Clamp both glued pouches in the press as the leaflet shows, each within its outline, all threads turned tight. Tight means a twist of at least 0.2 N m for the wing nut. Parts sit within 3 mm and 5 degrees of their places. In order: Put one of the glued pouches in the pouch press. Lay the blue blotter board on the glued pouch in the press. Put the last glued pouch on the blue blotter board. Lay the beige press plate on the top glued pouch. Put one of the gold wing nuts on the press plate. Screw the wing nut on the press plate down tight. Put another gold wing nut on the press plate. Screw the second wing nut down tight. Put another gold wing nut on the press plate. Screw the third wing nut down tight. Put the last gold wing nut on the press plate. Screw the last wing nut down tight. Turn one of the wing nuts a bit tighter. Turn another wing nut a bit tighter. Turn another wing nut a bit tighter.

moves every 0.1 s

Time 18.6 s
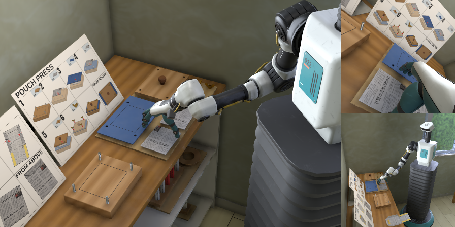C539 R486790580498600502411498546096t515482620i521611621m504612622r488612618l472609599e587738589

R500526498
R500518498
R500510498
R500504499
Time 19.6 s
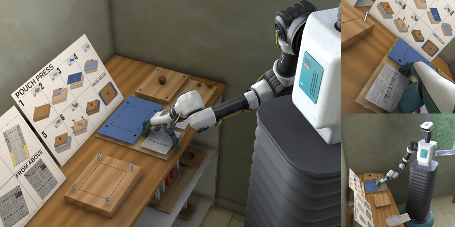C539 R486799580498600502411497546096t515483621i521610622m504611623r488611619l472607601e588741583

Ri500488504m500488502r500489503
Rt500502501i500499500m500501500r500495501
Rt500501501i500501500m500503500r500497500l500499500
Rm500502500r500499500
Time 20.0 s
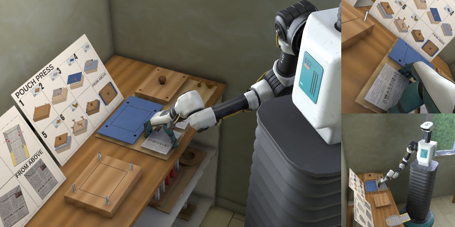C539 R486799580498600502411497546096t515488623i521604624m504605625r488602621l473599605e588741583

Rt500504501i500499501m500499500
Rr500498501l499502499
Rr500498501
Rr500499500
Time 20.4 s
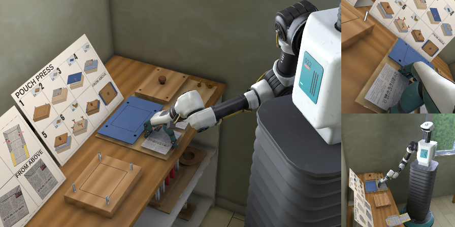C539 R486799580498600502411497546096t516489623i521604625m504604625r487602621l473596606e588741583

hold
R500498499
R500493499
R500486499r500498501
R499477499
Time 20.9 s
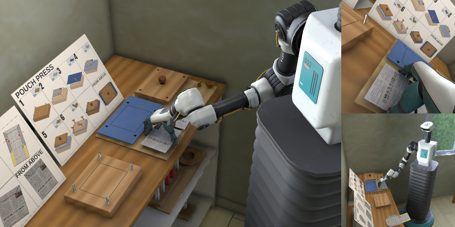C539 R486795580498600502411497546096t516490623i521604625m504604625r487602621l473596606e588740585

R499472499
R499470499r501500500
R500474499
R500484499t499502501
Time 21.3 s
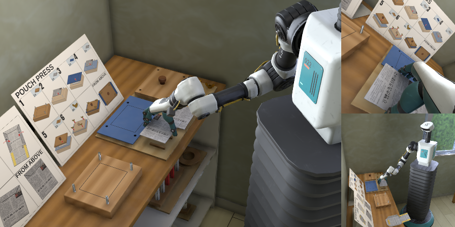C539 R486784580498600502411497546096t516490623i521604625m504604625r488603621l473597606e587737591

Rr500499500
hold
hold
R492492493t500503501
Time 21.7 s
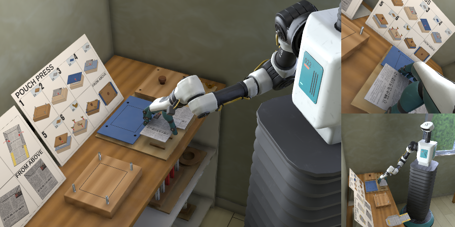C539 R486784580498600502411497546096t515489623i521604625m504604625r488603621l473597606e586737592

R483485486500500501500
R474479478
R469478473500499500500
R467479467500498499500
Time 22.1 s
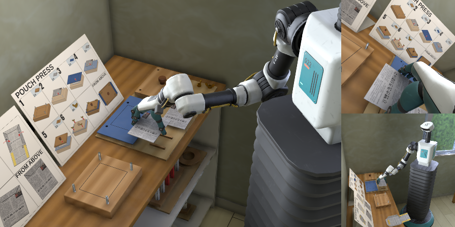C539 R475776571497600501411497545096t515490624i521604625m504604625r488603621l473597606e577742581

R467483462500498498500
R468488459
R469492458501498499500
R469496458t501502500r499499500
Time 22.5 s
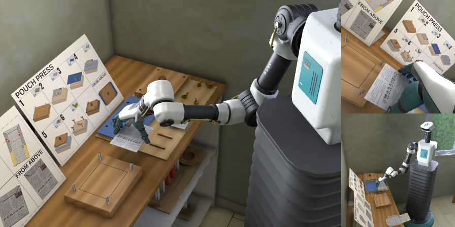C539 R462772554500600502410499543096t515490624i521604625m504604625r488603621l473597606e562746558

R468498458500498500500
R468502460
R468506461500499501500t499502501r500498500
R471512464500500502500
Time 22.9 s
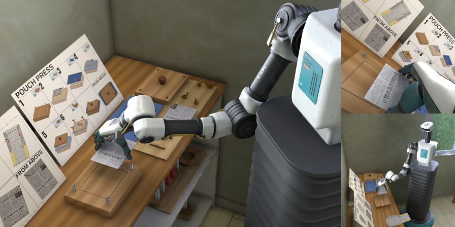C539 R448774537500600502409499542096t516489623i521604625m504604625r487602621l473597606e550742539

R474515467
R481514473
R487511480500500502500t500503501r501498501
R494506489
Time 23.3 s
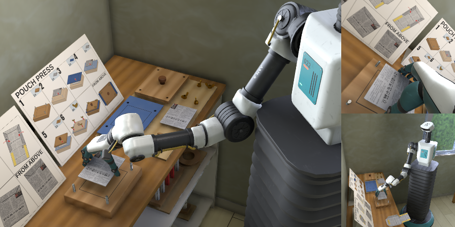C539 R440780527498600502409497542096t516489624i521604625m504604625r487602621l473597606e543737531

hold
Rr500499500
hold
hold
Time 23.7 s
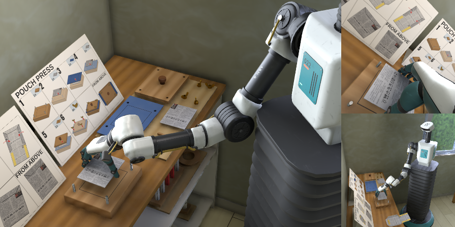C539 R440780527497600502409497542096t516489624i521604625m504604625r487602621l473597606e543737530

hold
R502498500
hold
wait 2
R502508501
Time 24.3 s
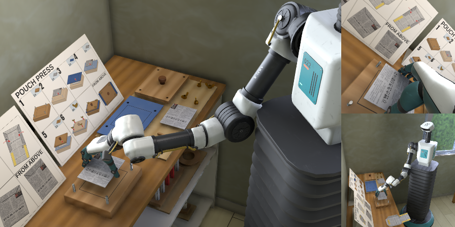C539 R440780527497600502409497542096t516489624i521604625m504604625r487602621l473597606e543737530

R503517502499499500500
R503521501
R501519500
R501514499
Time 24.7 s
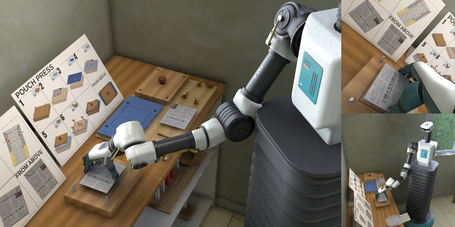C539 R440789528498600501409498541096t516489624i521604625m504604625r487602621l473597606e543738531

R501509499
R502504499
hold
R501498500
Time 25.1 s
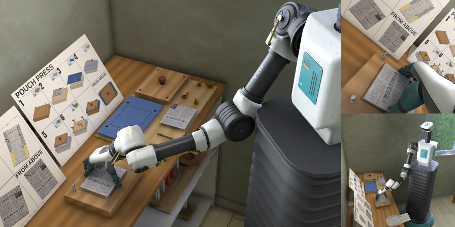C539 R440792528498600501409497541096t516489624i521604625m504604625r487602621l473597606e543738532

hold
hold
Rt500501500i500499500r500499500l500501500
Rt500499500i500501500m500501500r500501500
Rt500497499i500504499m500504500r500503500l500503499
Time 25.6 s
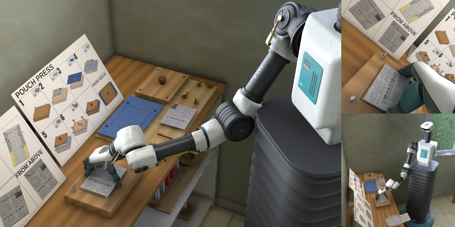C539 R440792528498600501409497541096t516488623i521603625m504605625r487603621l473598606e543738532

Rt500495498i500510496m500506498r500506500l500504498
Rt500494497i500508496m500507497r500510497l500512493
hold
Ri500501499r500504498l499507495
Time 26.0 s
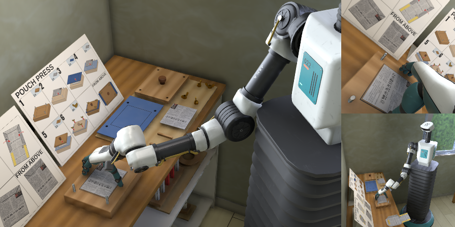C539 R440791528498600501409497541096t516482620i521612621m504612622r487613619l473608600e543738532

Rl499503498
Rl499503498
hold
Rl500500499
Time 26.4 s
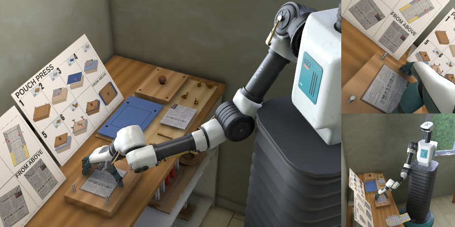C539 R440792528498600501409497541096t516482620i521612621m504613622r487613619l472611598e543738532

Rl500499500
hold
hold
Rl500500501
R501497499
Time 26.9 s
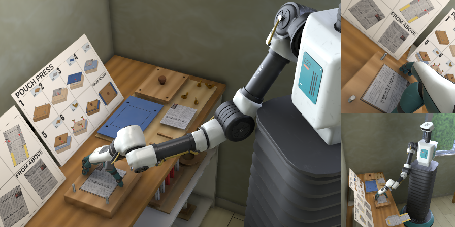C539 R440792528498600501409497541096t516481620i521612621m504613622r487613619l472610598e543738532

R501489499
R501480499
R501472500
R501469500
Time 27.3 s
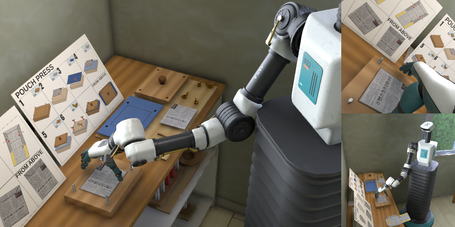C539 R440783528497600501409497541096t516481620i521612621m504613622r487613619l472610599e543738531

R501471499
R501478499
R501487499
hold
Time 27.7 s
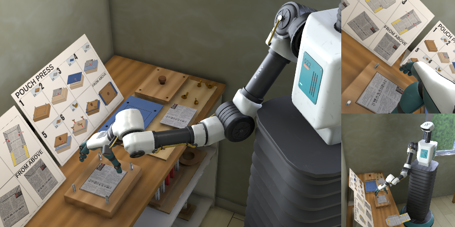C539 R440776528497600501409497541096t516481620i521612621m504613622r487613619l472610599e543737531

hold
hold
R501488501501499501500t499512504i500489504m500487503r500487503l500487508
R502478504501497502500i500488504
R503476508501493504500t500510503i500490503m500489502r500490502
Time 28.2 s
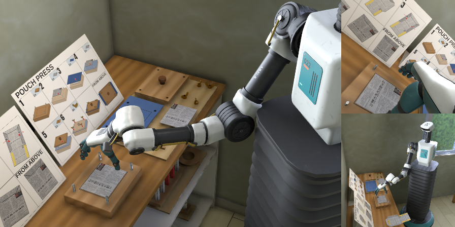C539 R440772528496600501408496540096t515490623i521603624m504603625r487603621l472599605e543738531

R505481512501489506500i500490501m500488501r500487501l501492504
R507486515501487508500t500502501i500486501m500487501r500488500l501491503
R509490517501486509500t500499500i500487500m500488500r500488500l501489502
R511496519501486510500t500491497i500488500m500488500r500489500l500488500
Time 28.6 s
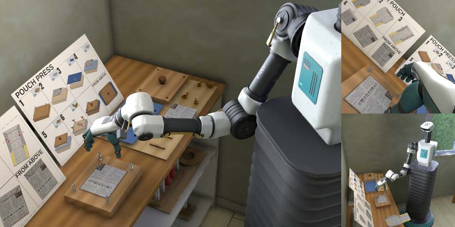C539 R442766535485599501404486523079t515494624i521587626m504588626r487588622l473587610e550742540

R511501519501486510500i500489500m500488500r500488500
R510507517501485509500i500488500m500488500r500488500l499490500
R508512513501485508500t500497499i500488500m500487500r500488500l499488500
R506519510501485507500i500487500m500487500r500488500l500488500
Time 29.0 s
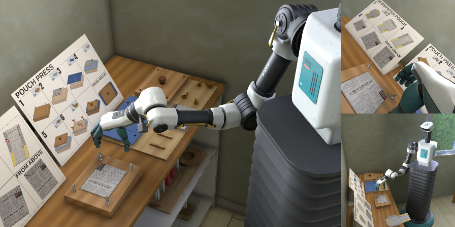C539 R445769542473596498404473501072t515485621i521573626m504572626r487573622l472572609e559746554

R504523508501486506500i500493500m500495500r500494500l500496500
R503522507501489504500t500504502i500500499m500501499r500495500l500498500
R502517506501492503500t500503502i500496500m500496500r500495500l500497500
R502508503t500511503m500495500
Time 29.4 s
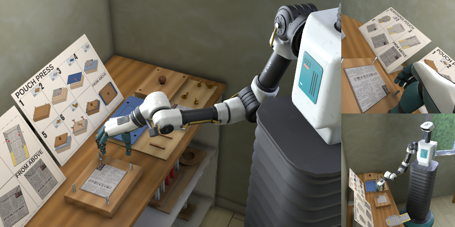C539 R446778545467594495407467485065t515487623i521566625m504567625r487564622l472566609e563746562

R501502501500499501500t500511502m500495500
R501499499t500510501
Rt500512500
Rt500511500
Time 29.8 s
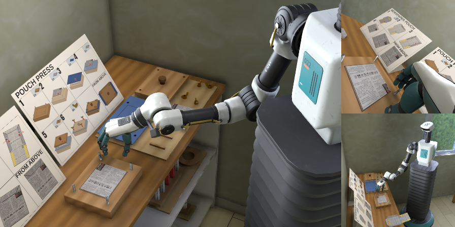C539 R446779545466594494407466484046t515501625i521562626m504562625r487562622l472564609e564746563

Rt500511500
Rt500514500
R500499498t500516500
Rt500517500
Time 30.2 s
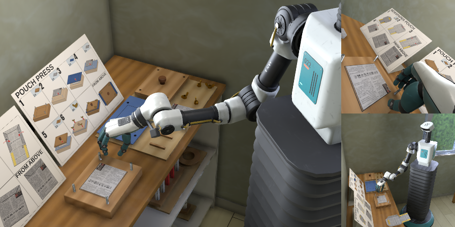C539 R446779545466594494407466484029t515518625i521562626m504562625r487562622l472564609e564746563

Rt500509500i500499500
Rt500502499i500498499m500499499
Rt500506500i500499500m500499500
R501504499t500504499i500499500
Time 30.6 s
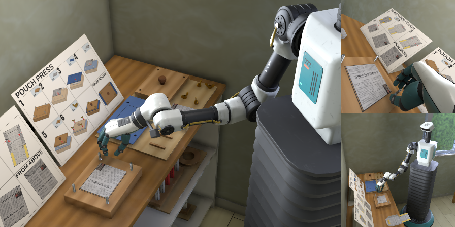C539 R446779545466594494407466484019t515527624i521560625m504561625r487562622l472564609e564746563

R501514499
R501520499t500502500i500501500
R500518499m500501500
R500513499
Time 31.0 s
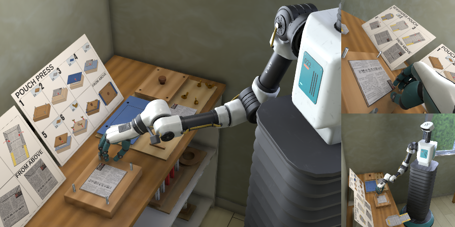C539 R446786545466594494407466484015t516531624i521561625m504561625r487562622l472564609e564746561

R501510499
R500507499
R500504498
R499501496
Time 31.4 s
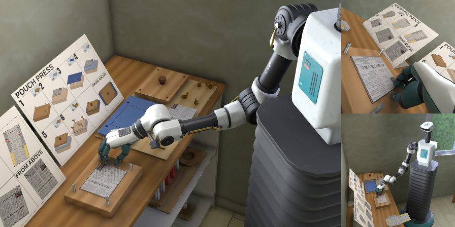C539 R446790545466594494407466484015t515532624i521561625m504562625r487562622l472564609e564746560

R499500495500499500500
R498500495
R499500496
R499499497t501500500
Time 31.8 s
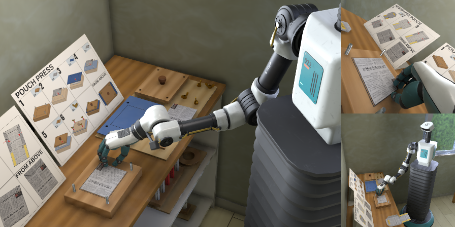C539 R445790543466594494408466483015t514532624i521561625m504562625r487562622l472564609e563746559

R500498499
R501494500
R501489500
R501488500
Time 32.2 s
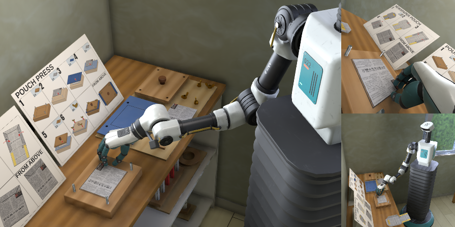C539 R445788543466594494408466483015t515532624i521561625m504562625r487562622l472564609e563746559

hold
hold
hold
R500487499
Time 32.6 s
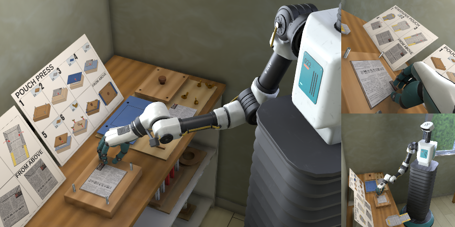C539 R445787543466594494408466483015t515532624i521561625m504562625r487562622l472564609e563746560

R500476499
R501472499
R501477499
R501485500
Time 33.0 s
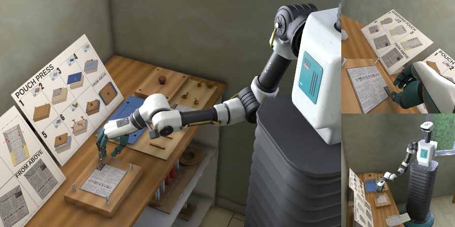C539 R446778543466594494408466483015t515532624i521561625m504562625r487562622l472564609e563746561

hold
R500498499
hold
hold
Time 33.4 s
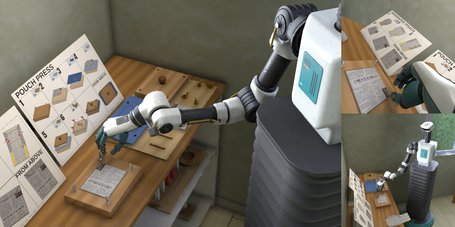C539 R445776543466594494408466483015t515532624i521561625m504562625r487562622l472564609e563746562

Rt500495501i500507501m500502500r500499499
Rt499484503i501521503m500514503r501490492l502495498
Rt500468502i502531502m501529503r502480475l506482487
Rt501467499i502529499m502533501r502479457l507475469
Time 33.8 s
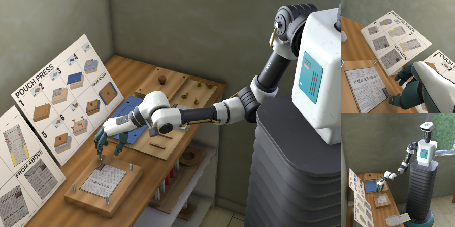C539 R445776543466594494408466483050t515515627i522583629m504577628r489549610l475555605e563746562

Rt501477497i502521496m502529497r502490459l504482459
Rt500485496i501513496l500495470
Rm501508498r500503491l499502486
Rr500501496l501500496
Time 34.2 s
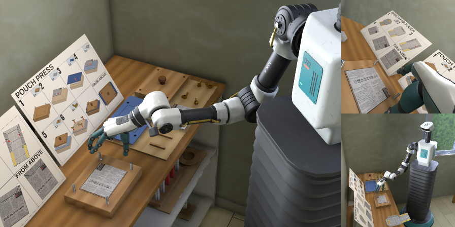C539 R445776543466594494408466483096t515490623i523601626m506605626r490540569l478539564e563746562

Rr500501497l501500496
Rr500500498
hold
hold
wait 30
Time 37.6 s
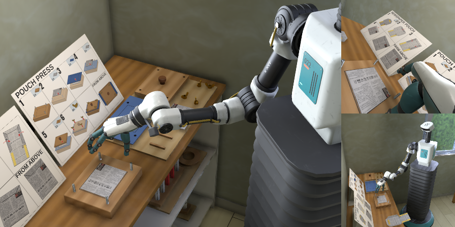C539 R445776543466594494408466483096t515488623i523602626m507606625r490540566l479539560e563746562

R504495510500504501500t500504501i501500500m500498500
R507491522500508502500t500518502i500490500m500488500
R510487534501511502500
R513485541501513502500t500514501i500492499m500488500
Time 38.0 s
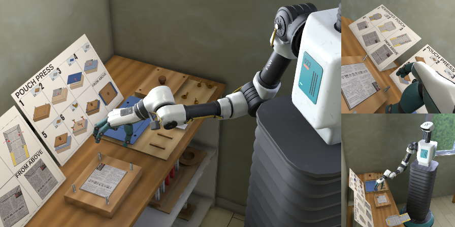C539 R448773554464593499407464494075t515504625i523592626m507595625r490540566l479539560e566745568

R515487545500515502500t500511500i500492499m500488500
R515490546500516502500t500511500i500490500m500488500
R514495547500516501500t500504500i500489500m500488500
R514499548500516500500t500503500i500495500m500495500
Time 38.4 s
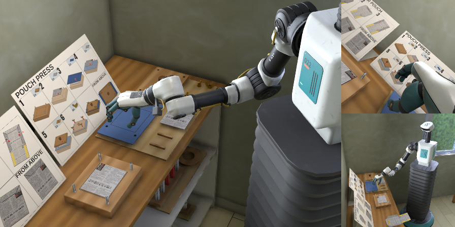C539 R454770574462592506409462515052t515514625i524580626m506580626r490540566l479539560e572740584

R514503548500516499500i500495500m500495500
R514505548501516499500t500502500
R514505548501516500500t500501500i500498500r500500499l500500499
R513505548500516500500t500502500i500498500m500498500r500500498l500500498
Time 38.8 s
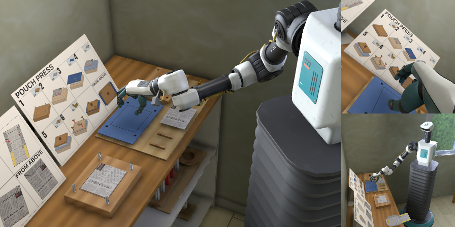C539 R460772595465593515414462536047t515515625i523577626m506577625r490540566l479539560e575733597

R512506548499516500500i501500500m500500499r499500500l500500499
R511507548499517501500i501500500m500501500r500500501l500500501
R509509548500518501500i500501500m500501500r500500501l500500501
R508511547500517500500
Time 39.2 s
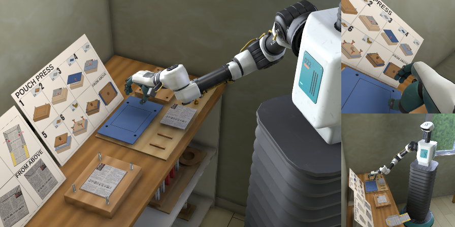C539 R463775614468593520424462554045t515517625i524577626m506577625r490540566l479539560e576726605

R508513547501517500500
R509513546501516500500
R511512543501516499500
R511510540501515499500
